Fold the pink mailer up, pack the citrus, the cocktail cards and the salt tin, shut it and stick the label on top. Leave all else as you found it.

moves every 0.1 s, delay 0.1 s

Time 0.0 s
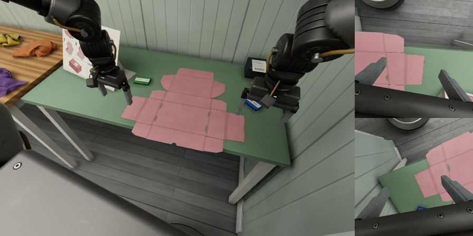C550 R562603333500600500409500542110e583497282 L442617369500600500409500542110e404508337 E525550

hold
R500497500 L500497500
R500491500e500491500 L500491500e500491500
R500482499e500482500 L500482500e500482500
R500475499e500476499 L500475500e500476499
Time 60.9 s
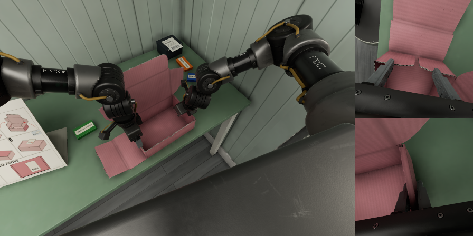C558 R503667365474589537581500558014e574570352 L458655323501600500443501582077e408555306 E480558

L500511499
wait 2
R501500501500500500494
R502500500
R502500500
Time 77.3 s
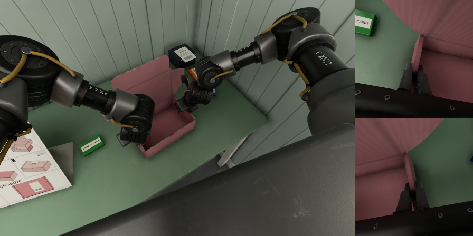C558 R504661364474589537581500558009e576566351 L454661328473589537581500558009e429557308 E480558

hold
hold
hold
hold
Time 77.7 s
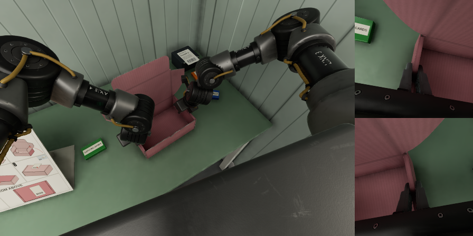C558 R504660364474589537581500558009e575566353 L454660329473589537581500558009e428557310 E480558

hold
hold
hold
hold
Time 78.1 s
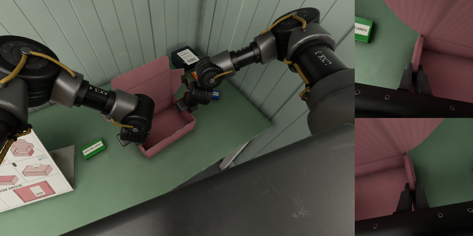C558 R504661364474589537581500558009e575566352 L454660328473589537581500558009e429557309 E480558

R500499500500500500540 L500500500500500500540
R500499500500500500540 L500500500500500500540
R500500500500500500540 L500500500500500500540
R500500500500500500540 L500500500500500500540
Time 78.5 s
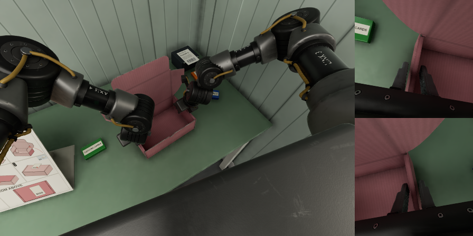C558 R504660364474589537581500558036e575566352 L454661328473589537581500558039e429557309 E480558

R500500500500500500540 L500500500500500500540
R500500500500500500536 L500500499500500500535
hold
L499500500
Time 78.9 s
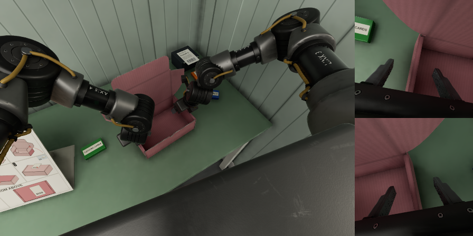C558 R504661364474589537581500558087e575566352 L454661328473589537581500558089e429557309 E480558

hold
hold
R500488500 L500489500
R500466501 L499466499500499500500
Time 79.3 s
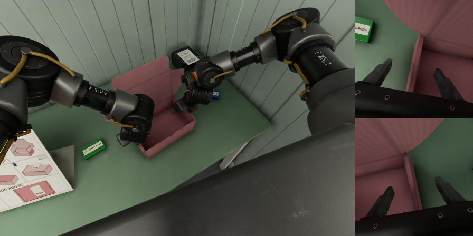C558 R504659364474589537581500558087e576565352 L454659328473589537581500558089e428556309 E480558

R507455508499500500500 L491456493500492497500e488462499
R523467522497501498500 L476469481500479493500e482464497
R536484537495502497500 L462487471500466489500e469478494
R542493548494502497500 L452497466501458487500e451490489
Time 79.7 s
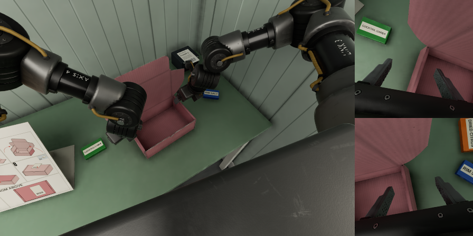C558 R512647373476591534582500557087e584555352 L445647322472591531563493577089e420544309 E480558

R541497553493502497500 L447500467500455487500e438497483
R536498557493503497500 L445500470500453486500e432498476
R528497560493505496500 L448498479499453487500
R521499560492506494500 L455498493497454489500
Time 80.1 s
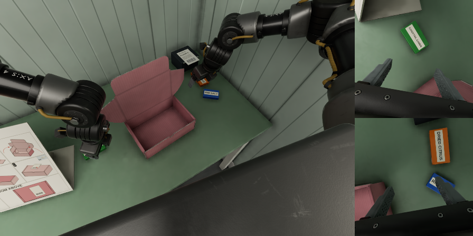C558 R527645396481595525585503553087e588552350 L424646310476596514501486599089e394542299 E480558

R515500557492506493500 L464497508494457491500
R512504552493506494500 L472497518492462493500
R509512542495505495500 L480497521492469495500
R505531526497503496500 L489497515495481497500
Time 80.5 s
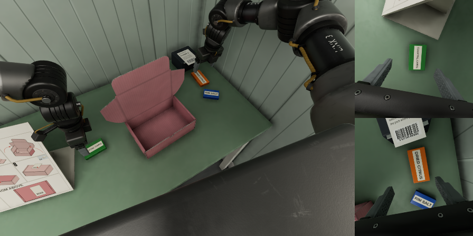C558 R533647417490598516589502546087e567555354 L412645316484599493448498585089e382542292 E480558

R502544511e462535497 L495498506498491499500
R501534502
R500513500
hold
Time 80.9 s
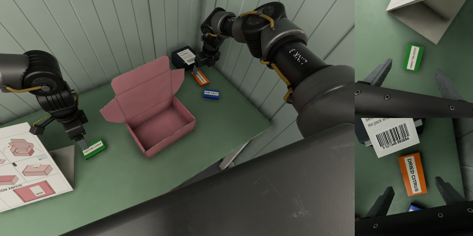C558 R533658420492599515589500545087e556564354 L411644317486599490441500581089e382542292 E480558

hold
hold
hold
hold
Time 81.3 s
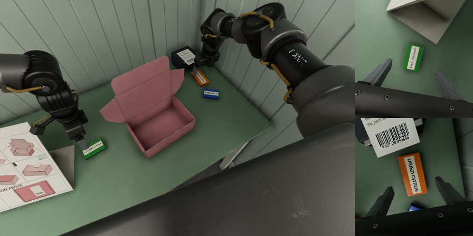C558 R533659420492599515589500545087e556564354 L411644317486599490442500581089e382542292 E480558

hold
R499500499
L500500500
R500500500
hold
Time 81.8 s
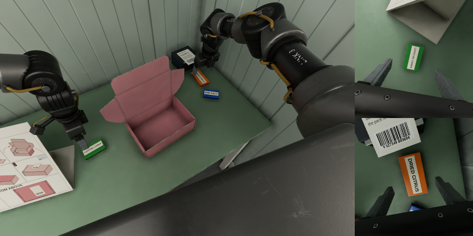C558 R533659419492599515589500545087e556564354 L411644318486599490442500581089e382542292 E480558

R500500500500500500497
R500510500
R500524500
R500533500
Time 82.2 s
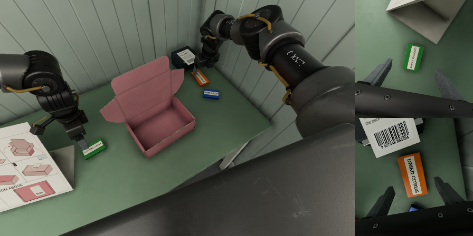C558 R533663420492599515589500545084e553568353 L411644318486599490442500581089e382542292 E480558

R501532501
R500523501
hold
hold
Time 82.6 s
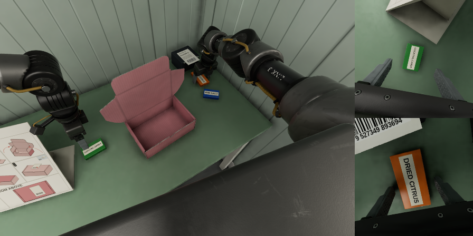C558 R533673420492599515589500546084e546579350 L411645317486599490442500581089e382542292 E480558

hold
hold
R500500500500500500468
hold
hold
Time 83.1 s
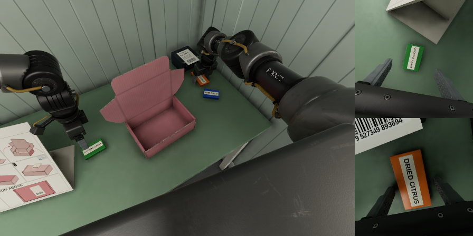C558 R533672420492599515589500545075e546579350 L411645318486599490442500581089e382542292 E480558

hold
hold
hold
R502496499500500500495
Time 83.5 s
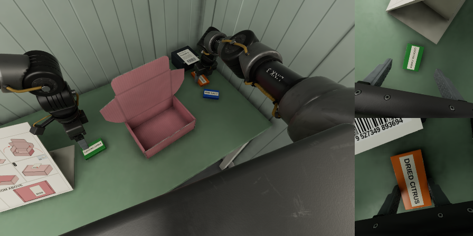C558 R533672420492599515589500545055e546579350 L411644318486599490442500581089e382542292 E480558

R504481495
R506462491
R507447488e554452509
R508440483 Le502497501
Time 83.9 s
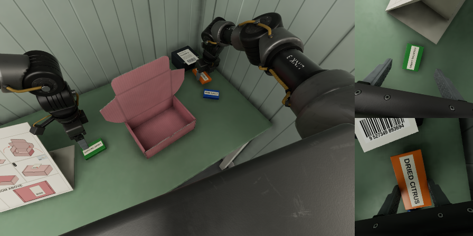C558 R535660417492598516589499545055e563564354 L411644317486599490442500581089e382542292 E480558

R504450470
R497470451
R490491434498500499500
R485500425
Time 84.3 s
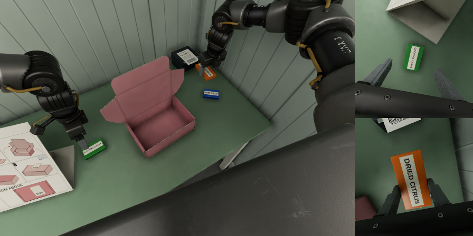C558 R534646399493598516589499545054e582553352 L411645318486599490442500581089e382542292 E480558

R478503422497499499500
R471503422497499499500e493498502
R461501428497498499500e474496507
R451500434498498499500
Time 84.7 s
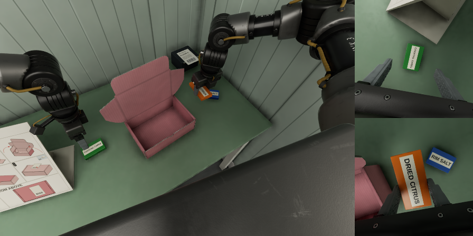C558 R523646369494599514588499547054e581552352 L411644318486599490442500581089e382541292 E480558

R442499442499497500500
R436499446500496501500
R434499450501496501500e426503502
R433498452502495502500e422497496
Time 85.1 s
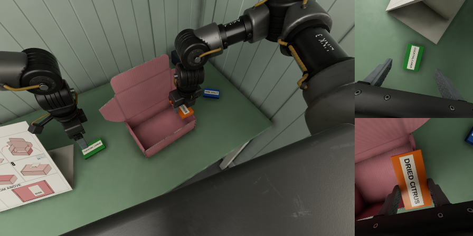C558 R498646346493599513586500551054e556554355 L411644317486599490442500581089e382541292 E480558

R431498455501495502500e417490488 Le501499501
R431498458501495501500e417487481
R447497469500496500500e439492482
R475498485e472496490
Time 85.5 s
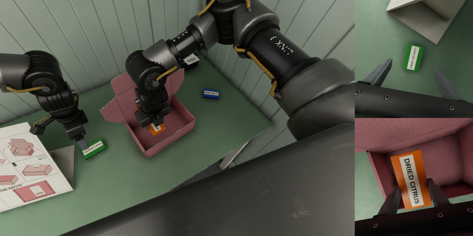C558 R472646330491598515582499557054e525550349 L411645318486599490442500581089e383541292 E480558

Re495499498
hold
hold
hold
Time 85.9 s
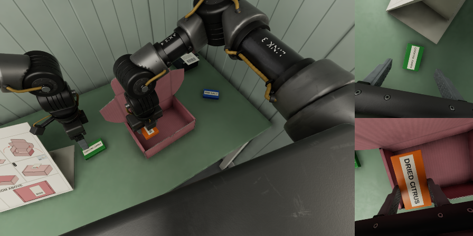C558 R470646329490599514582500557054e523550348 L410644317486598490442500581089e382541292 E480558

hold
R499499499
hold
R500499500
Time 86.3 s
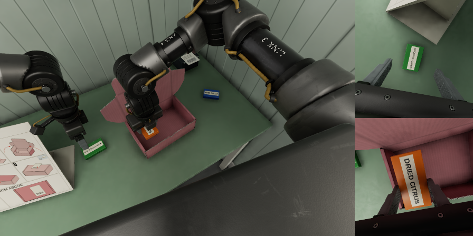C558 R470646329490599514582500557054e523550348 L411645318486599490442500581089e383541292 E480558

hold
hold
R500522502501499500500
R500544503
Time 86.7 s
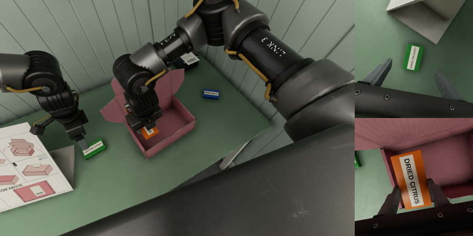C558 R470648330490598514582500557054e523552348 L411645318486599490442500581089e383541293 E480558

R501554502
R500550502
R500538500
R500526499
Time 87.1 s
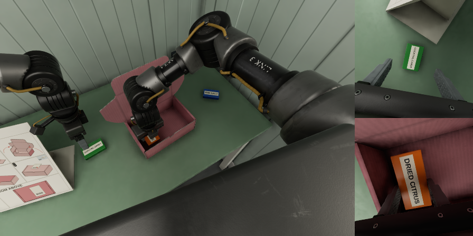C558 R470667330491599514582499558054e522565346 L411645317486599490442500581089e382541292 E480558

R501513499
hold
hold
hold
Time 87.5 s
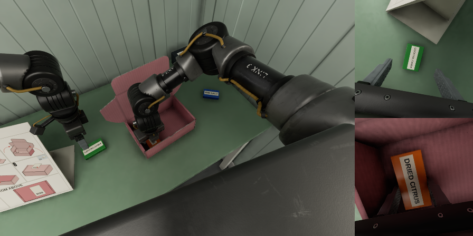C558 R470672330490598515582500558054e522571345 L411645318486599490442500581089e383541292 E480558

hold
hold
R501500501
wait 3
R500500500500500500510
R500500500500500500509
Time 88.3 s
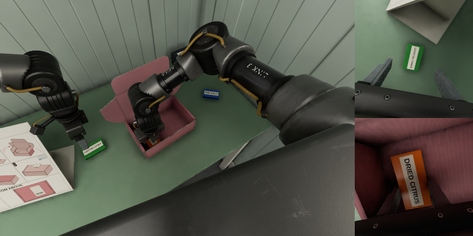C558 R470672330490598514582500558054e523571345 L411645318486599490442500581089e382541292 E480558

hold
hold
R500496500
R500475500
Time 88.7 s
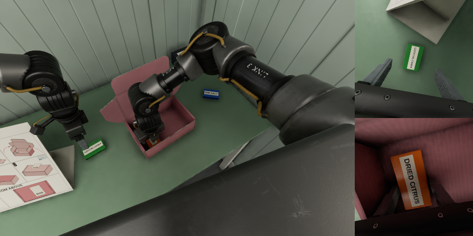C558 R470671330490598514582500558063e523570345 L411645318486599490442500581089e382541292 E480558

R501451500
R502439501500499500500e504451508 L500500500
R508442503500497500500 L500502500
R528462514499492499500 L501508500
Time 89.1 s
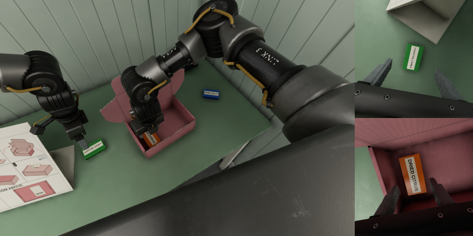C558 R471653331489598515581500559063e524559348 L411645318486599490442500581089e382542292 E480558

R549485526498486499500 L501513500
R563500537497482499500 L502513501
R568504542497480500500 L502510501
R568504545498480500500e584495503 L501508500
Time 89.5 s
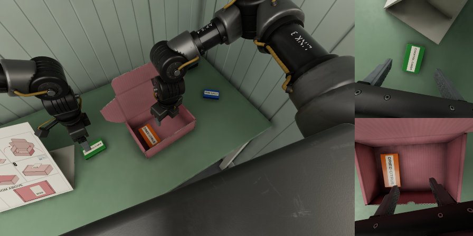C558 R491646342488599510567501574063e545550354 L411649318486599490442500581089e383545293 E480558

R565502547499480501500e577494496 L500509499
R562500551501481501500 L499509499
R561500554502482501500 L499509500
R559501557502483501500 L500510500
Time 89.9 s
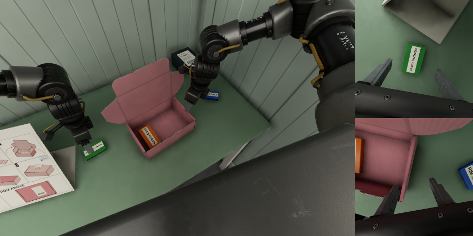C558 R521649365484599505542502591063e584550352 L411655318486599490442500581089e384550294 E480558

R556500558502483500500 L501509501
R553501557502484500500 L500509501
R548504553501486500500 L499508500
R532522536501491500500e499519500 L499508500
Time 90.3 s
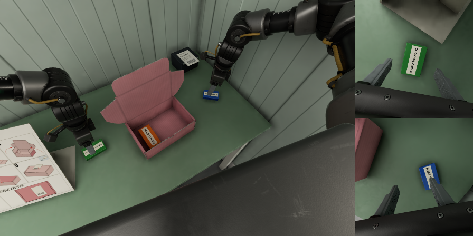C558 R540650385483598504523501597063e592549349 L411659318486598490442500581089e384552294 E480558

R515539517501495500500 L500507500
R505533504
R501512501
R499501499
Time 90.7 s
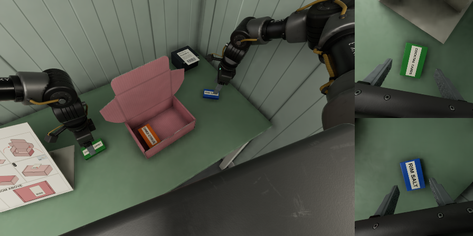C558 R547659392482598503517500599063e591556349 L411659318486599490442500581089e384553294 E480558

hold
hold
hold
hold
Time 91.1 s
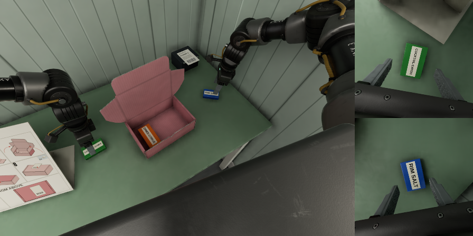C558 R547659393482598503517500599063e591556349 L411659318486599490442500581089e384553294 E480558

R500500500
hold
R499500500
hold
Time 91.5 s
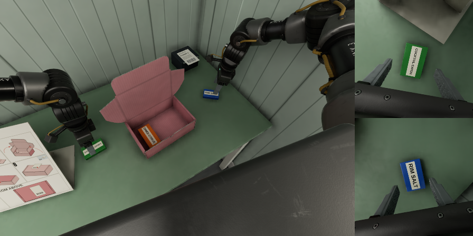C558 R547659393482598503517500599063e591556349 L411659318486599490442500581089e384553294 E480558

hold
hold
L500515500
L500530500e502530499
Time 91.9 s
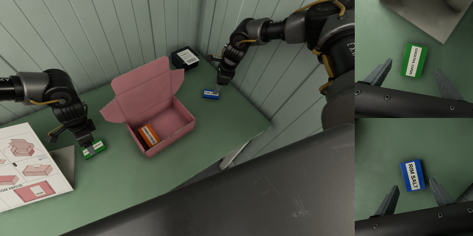C558 R547659393482598503517500599063e591556349 L411661318486599490442500581089e385554294 E480558

R500500500 L500535499e503534499
L499529500
L500517500
hold
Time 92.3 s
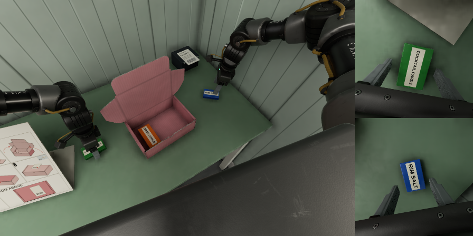C558 R547659393483598503517500599063e591556349 L411672318486598490441500581089e386564294 E480558

hold
hold
hold
L499500500500500500465
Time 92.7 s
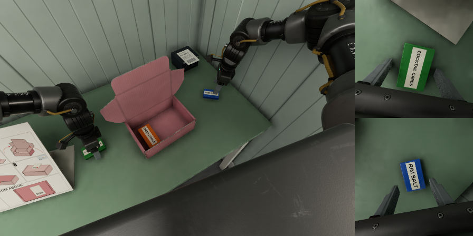C558 R547659393482598503517500599063e591556349 L411673318486599490442500581089e386565294 E480558

hold
hold
hold
hold
